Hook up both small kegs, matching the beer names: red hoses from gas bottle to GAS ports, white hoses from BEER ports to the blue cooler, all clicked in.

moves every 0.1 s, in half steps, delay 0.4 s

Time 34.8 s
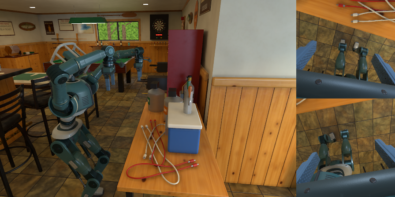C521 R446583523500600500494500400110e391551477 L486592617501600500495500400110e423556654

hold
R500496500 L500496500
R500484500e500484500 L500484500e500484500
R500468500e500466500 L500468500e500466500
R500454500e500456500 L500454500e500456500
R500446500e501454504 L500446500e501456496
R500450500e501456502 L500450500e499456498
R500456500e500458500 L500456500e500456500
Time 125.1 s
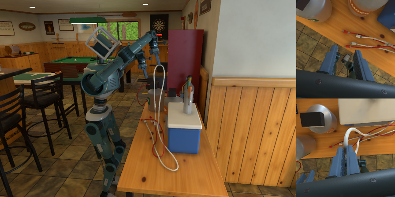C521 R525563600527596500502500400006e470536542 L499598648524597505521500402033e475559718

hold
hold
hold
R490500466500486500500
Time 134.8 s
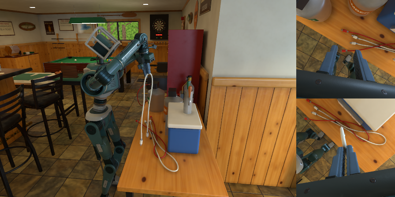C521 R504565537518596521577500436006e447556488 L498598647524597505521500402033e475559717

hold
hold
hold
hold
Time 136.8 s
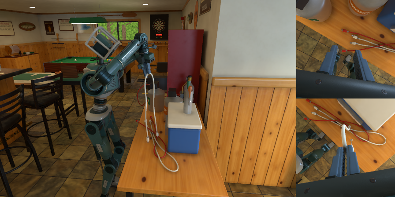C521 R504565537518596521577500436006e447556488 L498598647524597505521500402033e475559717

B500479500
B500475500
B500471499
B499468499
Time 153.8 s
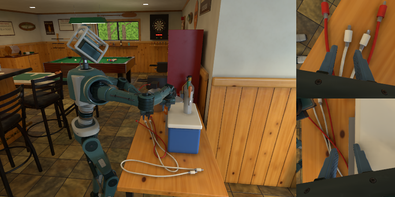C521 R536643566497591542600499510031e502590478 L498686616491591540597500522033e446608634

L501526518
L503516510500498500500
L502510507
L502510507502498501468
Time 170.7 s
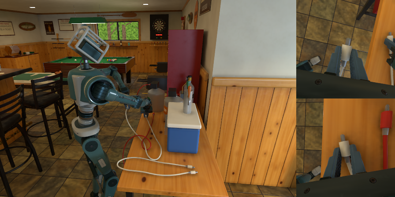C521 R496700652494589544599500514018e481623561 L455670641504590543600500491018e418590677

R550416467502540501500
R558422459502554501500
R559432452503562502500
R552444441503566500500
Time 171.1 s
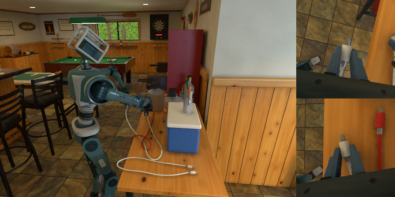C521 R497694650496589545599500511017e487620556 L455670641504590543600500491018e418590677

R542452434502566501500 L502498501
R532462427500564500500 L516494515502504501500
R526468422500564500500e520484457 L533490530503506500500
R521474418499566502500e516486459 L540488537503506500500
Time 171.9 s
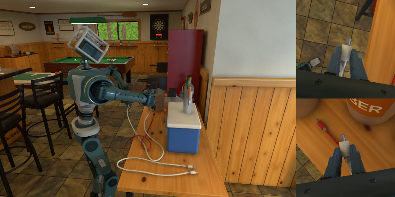C521 R516668627532588536575500433017e504607533 L459668644505590544599500488018e418589677

R483510392499564504500 L539490534503506500500e503488500
R486522395498558506500 L523492522503504500500e503494500
R498532409498550506500 L508496509e501496498
R522540441498532503500
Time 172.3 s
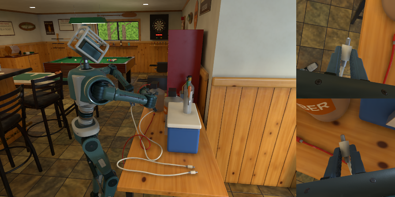C521 R518664610543588520541500409017e506607525 L466666651508589545599500484018e417587678

R538538473
R530524493
R511510498500500500500
L498500499
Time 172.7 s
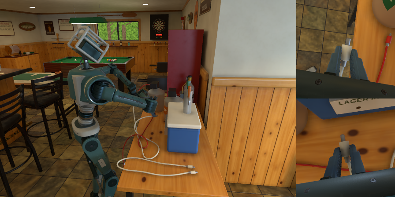C521 R515667588545589500498501400017e505611514 L473664657509588547598500481018e418585677

hold
hold
hold
hold
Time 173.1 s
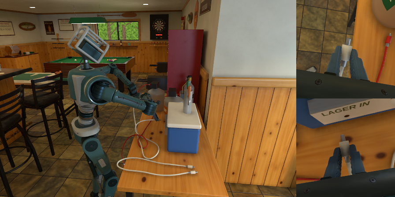C521 R521673583544590495488500401017e505612512 L473664657509588547598500481018e418585677

R501500498
R512502491
R523504482500500503500e503490482
R528506479e504490478
R528506479e503492480
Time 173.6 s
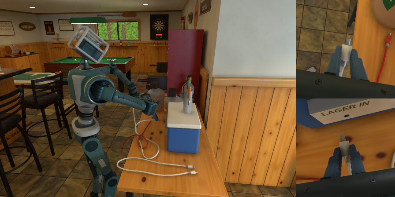C521 R521673583544590495488500401017e505612512 L473664657509588547598500481018e418585677

R525506486
R520500493500502500500
R514500498
R510500500
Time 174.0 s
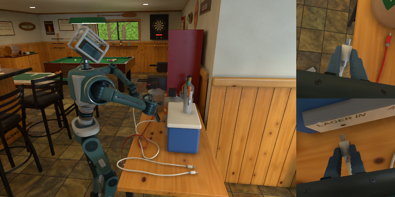C521 R526674579543590495488500401017e505611509 L473665657509588547598500481018e418585677

R510500500
R510500500
R508500499
hold
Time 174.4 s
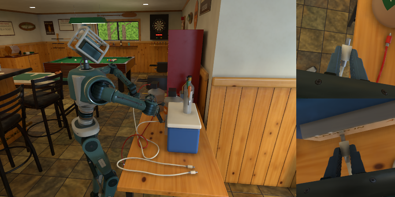C521 R530675578543590494487500401017e506611507 L473664657509588547598500481018e418585677

hold
hold
hold
hold
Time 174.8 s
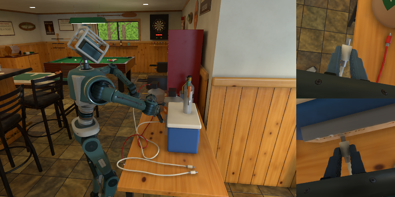C521 R530675578542590494487500401017e506610507 L473664657509588547598500481018e418585677

R514500498500496500500
R522500497500494500500
R531500496
R534502498
R534502498
R530500497
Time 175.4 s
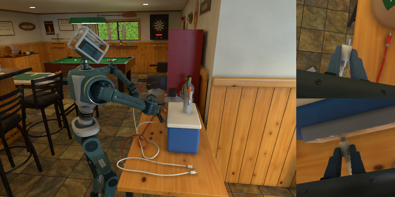C521 R531675578542591495489500401017e506610507 L473664657509588547598500481018e418585677

R512498497
R497496498500500497500
R494496498
R494496498
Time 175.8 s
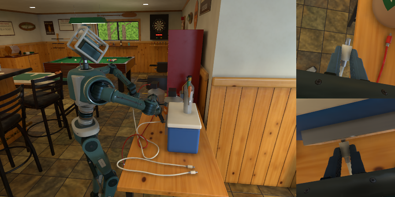C521 R533675578540592496490500401017e506610507 L472664657510588547598500481018e418585677

hold
hold
hold
hold
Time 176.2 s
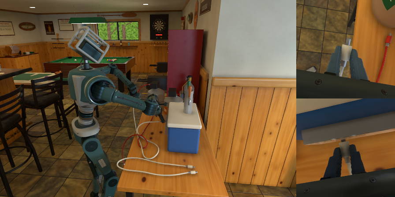C521 R533675578541591496490500401017e506610506 L473665657509588547598500481018e418585677

hold
R498498499500500500510
R499498502500500503500
R490502503501500516500
R481506506503502530500
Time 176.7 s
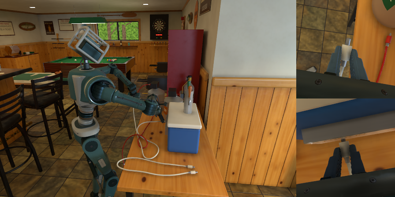C521 R533674578541591496490500401017e506610506 L473665657509588547598500481018e418585677

R476508505504502538500
R476506505506502539500
R476506505504502538500
R476506505504502535500
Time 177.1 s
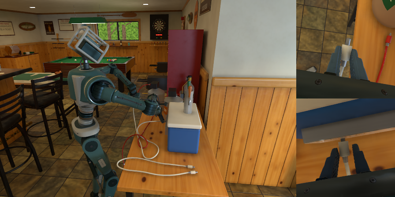C521 R532674578537593496490500401027e506610506 L473664657509588547598500481018e418585677

R485504504502502524500
hold
hold
R501500498500500500488
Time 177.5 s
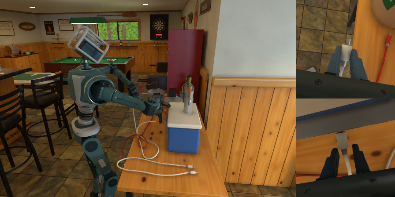C521 R527676579510599499488500401027e505611507 L473664657509588547598500481018e418585677

hold
hold
hold
hold
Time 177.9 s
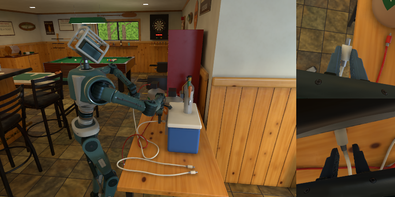C521 R525676579500600500487500401027e505612508 L473664657509588547598500481018e418585677

R504500501
R508500499
R511500498
R511500498e502492501
hold
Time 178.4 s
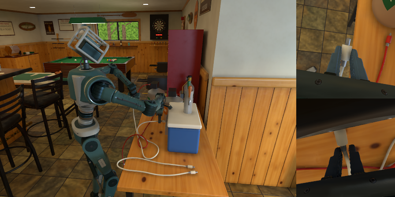C521 R525676579500600500487500401015e505612508 L473664657509588547598500481018e418585677

hold
R500500500
R500500500500500500485
hold
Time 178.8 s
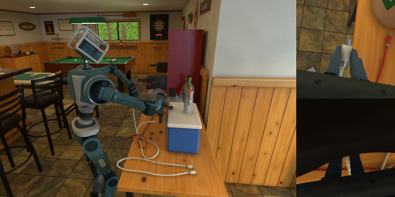C521 R527677579500600500487500401015e505611508 L473664657509588547598500481018e418585677

hold
hold
hold
hold
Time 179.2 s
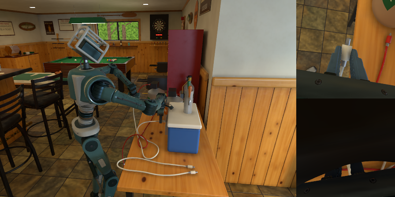C521 R528677579500600500487500401014e505611508 L473665657509588547598500481018e418585677

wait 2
R521498498500498497500
R538496496499498494500
R541496496500500493500
R530496497
R515496496501502496500
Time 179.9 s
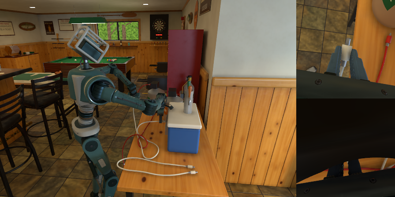C521 R527677579499600500487500401010e505611508 L473664657509588547598500481018e418585677

R501496496500502500500
R500496497
hold
hold
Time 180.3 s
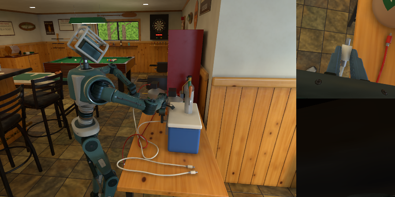C521 R531677579500600500488500401010e505611509 L472664657509588547598500481018e418585677

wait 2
R498498499
R497498500
R496498502
hold
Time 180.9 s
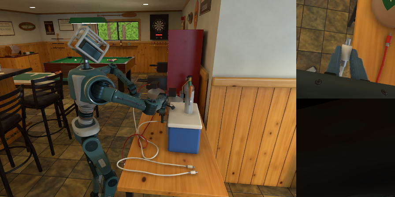C521 R531676579500600500487500401010e506611509 L473665657509588547598500481018e418585677

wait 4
R496498502500498500523
hold
hold
hold
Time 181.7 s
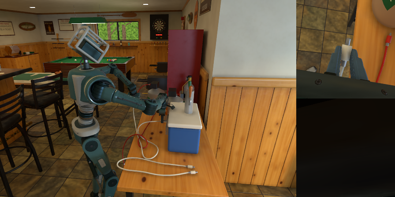C521 R531676579500600500486500401010e505611509 L473665657509588547598500481018e418585677

hold
hold
R498482499 L512478507500514500500
R498452499 L536442519500536500500
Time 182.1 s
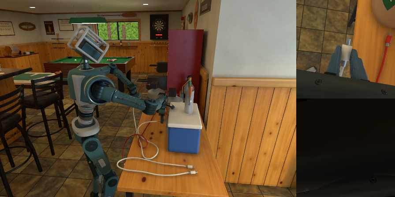C521 R530676579500600500487500401029e505611509 L473664657509588547598500481018e418585677

R501424506501498498500 L546418525497550500500
R501412518506492495500 L540416523497554500500
R501408538514482491500e510462503 L531426516497556500500e455456516
R499402562522474487500e510462510 L524436508498558503500
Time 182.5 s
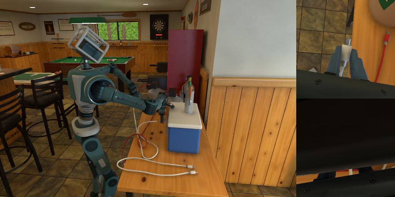C521 R530674579500600500487500401033e506610509 L475662658513588546596500474018e417584678

R498398576529468484500e508468516 L516444502498558503500
R496396582531466486500e506472519 L511448498496556505500
R498396583532468487500e506468522 L505452494496556505500
R495396584533468490500 L500456490496556505500
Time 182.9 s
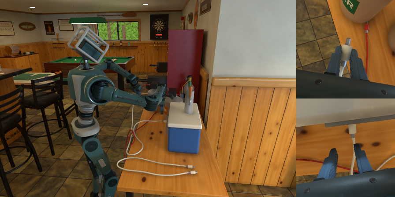C521 R530658583504600506494506400033e508604508 L482646661527589538582499442018e409574681

R495394581533470492500 L492464487498558506500
R493392582534470495500 L485470484497558508500
R493394582535472496500 L477478478498556509500
R492394581536472499500 L470484473498556509500
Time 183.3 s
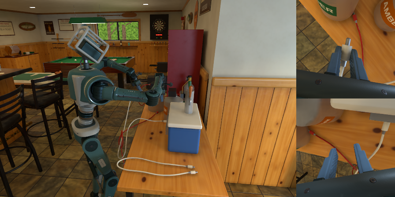C521 R530633602510594532521529407033e509597512 L484634661538590520547500412018e400570684

R494416561527480500500 L474490475500544507500e483494502
R497458530514490501500 L487496488499522504500e492494501
L497498498
R501502498
